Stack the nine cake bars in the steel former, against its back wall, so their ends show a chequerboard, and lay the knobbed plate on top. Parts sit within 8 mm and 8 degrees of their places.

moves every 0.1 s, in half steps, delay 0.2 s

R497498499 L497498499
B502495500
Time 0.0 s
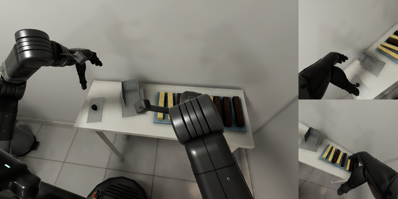C556 R514612307500600500529500596096t515488623i521606624m504606625r487607622l472604602e525583209 L434608354500600499472500404096t515512623i521394624m504394625r487393622l472396602e362603341

B507484500
B514469500
B518459500
B519458500
B516465500
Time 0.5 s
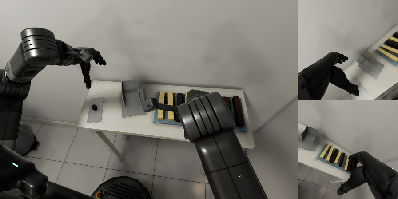C556 R520611308501600500529500596096t515488623i521606624m504606625r487607622l472604602e532583210 L441608355501600500472500404096t515512623i521394624m504394625r487393622l472396602e368603342

B510479500
hold
hold
hold
hold
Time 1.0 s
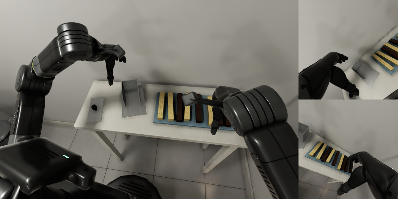C556 R535612310500600500529500596096t515488623i521606624m504606625r487607622l472604602e546583212 L455608357500600499472500404096t515512623i521394624m504394625r487393622l472396602e382603344

hold
hold
hold
hold
hold
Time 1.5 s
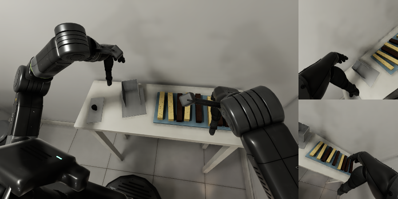C556 R536613310499600500529500596096t515488623i521606624m504606625r487607622l472604602e547584212 L457609357500600499471499404096t515512623i521394624m504394625r487393622l472396602e383603344

hold
hold
Rr500498500
Ri501500500m501500500r500475500l501490505
Ri502500500m502500500r501445484l504460505
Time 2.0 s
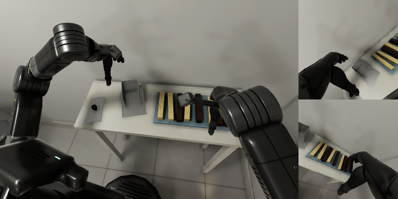C556 R535612310500600500529500596096t515488623i521606624m504606625r487607622l472604602e547584212 L456608357500600499472499404096t515512623i521394624m504394625r487393622l472396602e383603344

Ri502500500r502443458l507439483
Rr502465448l506451456
Rr501489468l503479458
Rr501499490l500497478
Rr501500498l500501492
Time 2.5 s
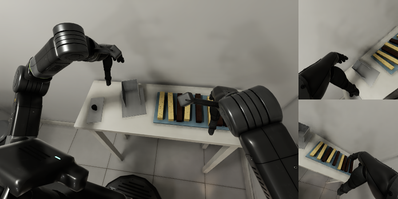C556 R535612310500600500529500596096t515488623i523605624m506606625r490540574l479538574e547583212 L456608357500600499472499404096t515512623i521394624m504394625r487393622l472396602e383603344

Rr500500498
R501496497r500500496l500501497
R513494494502498499500r500500498
R527492487502494499500r500500498
R544490481504492498500e516530482
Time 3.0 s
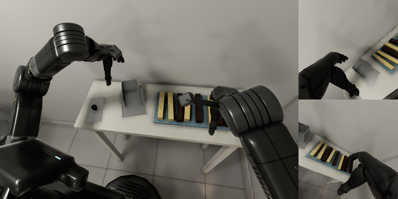C556 R536612310500600500529500596096t515488623i523606624m506606625r490540567l479539560e547584212 L456608357500600499472499404096t515512623i521394624m504394625r487393622l472396602e383603344

R557490475503488496500e516536477
R568492470505484496500e521546474
R575500467505480496500e527560478
R583510465506478495500e531570481
R587522468506472493500e532578489
